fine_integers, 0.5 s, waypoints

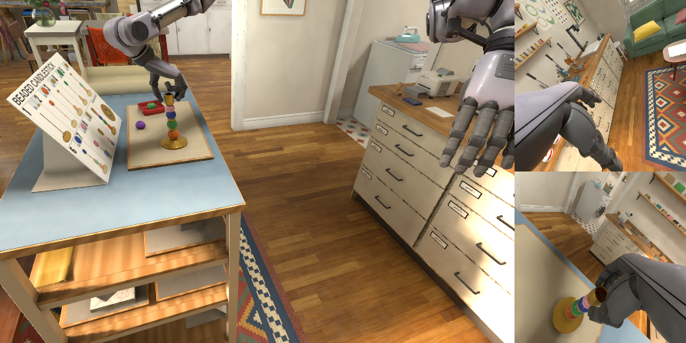R 458 -332 182, 0 0 -100, -89 47 0, 37, tips 15 21 124, 23 73 126, 5 73 125, -11 40 66, -27 38 59. L 593 424 333, 0 0 -100, -100 0 0, 96, tips 15 12 123, 26 -105 124, 5 -106 125, -16 -106 122, -40 -102 103. Base. Camera 1092 346 542, -72 -38 -58, -51 86 6
45751,-33243,18183,16225,-26856,8,3672,1503,2117,12391,2280,7285,12557,500,7292,12516,-1131,4008,6598,-2712,3796,5913,59261,42438,33253,-22213,22215,1,9600,1501,1197,12309,2592,-10542,12444,500,-10619,12530,-1612,-10634,12168,-3972,-10202,10318,0,0,0

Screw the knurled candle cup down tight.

45728,-33213,18157,16155,-26926,67,2560,1503,2517,12491,2155,6419,12560,500,6600,12518,-1146,4006,6607,-2740,3789,5921,59265,42439,33258,-22212,22216,0,9600,1500,1196,12309,2592,-10542,12444,500,-10618,12530,-1612,-10634,12168,-3972,-10202,10319,16,1,1
